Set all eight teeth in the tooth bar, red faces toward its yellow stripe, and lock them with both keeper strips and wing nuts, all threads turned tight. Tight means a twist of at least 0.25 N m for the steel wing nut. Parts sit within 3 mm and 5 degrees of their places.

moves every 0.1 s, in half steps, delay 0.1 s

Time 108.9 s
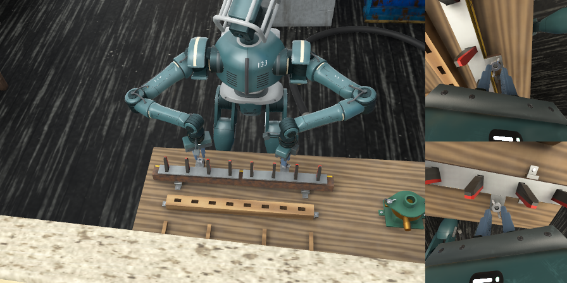C551 R457870526499600500404500473017e395823568 L547870515500600500553500585017e618804536

R522504510 L511504522
R520514508 L510512518
R512522504 L506522511
R504524501 L501526504
R500516500 L500518500
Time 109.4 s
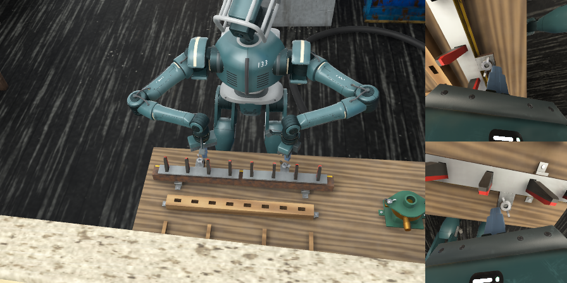C551 R462872528499600501404499473000e398824565 L549872519500600501553500585000e621805538

hold
hold
hold
R503502478500490500500 L516500486500490500500
R503502457500482500500 L530500471500482500500
R487500454500478500500 L519500456500478500500
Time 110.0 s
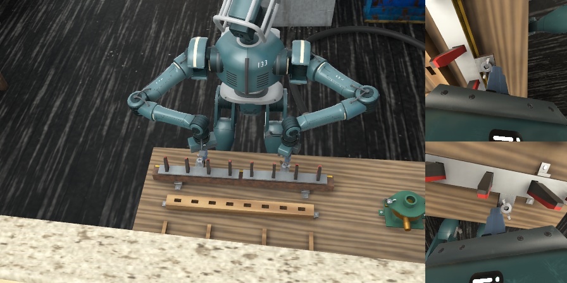C551 R462874526499600501404500471000e398825565 L550874518500600501551500586000e621806539

R463498466498478501500 L494500451500478500500e477494482
R447500486497478499500 L469500458500478500500
R443500506498478501500 L454498469500478500500
R457502529500478500500 L448500494500478500500
R473502547500478500500 L447500518498478501500
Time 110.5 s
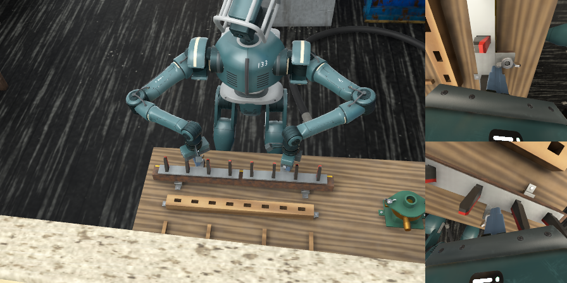C551 R453874520500600500412500452000e395823568 L548874508500600501532499595000e616806535

R495502554500478500500 L460500539498478501500
R516500554501478502500e492492513 L479500551500478500500
R538500538501478502500 L505502553500478500500
R551500521502478499500 L527502548501478502500
R554500497502478499500 L544502532501478502500
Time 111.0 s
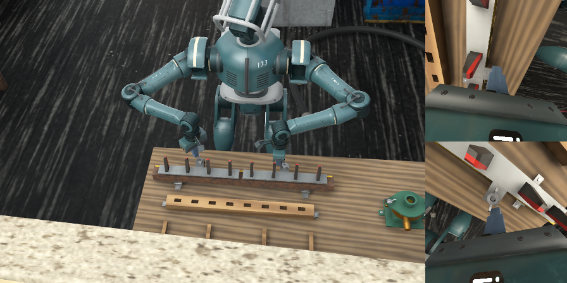C551 R453874532499600500424499435000e391822574 L540874517500600500511500599000e612805532

R548500473500478500500 L554500511502478499500
R531500454500478500500 L553502487502478499500
R511500446499478498500 L544500467500478500500
R487500447499478498500 L524500452500478500500
R465500457500478500500 L501500445499478498500
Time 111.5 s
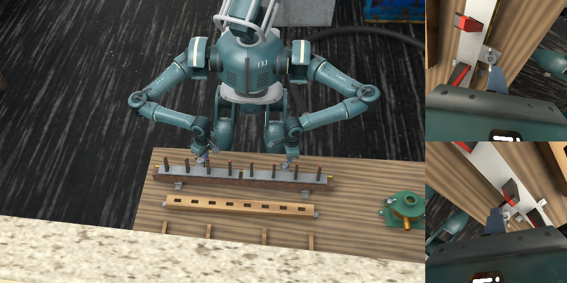C551 R463874526499600501438500422000e399824563 L551875519499600501493499600000e623806540

R449500475498478501500 L477500449499478498500
R444500497498478501500 L458500463500478500500e460494467
R451500525498478501500 L447500486498480501500e458492468
R464502544500478500500 L446498508498480501500
R486502553500478500500 L456500532500478500500
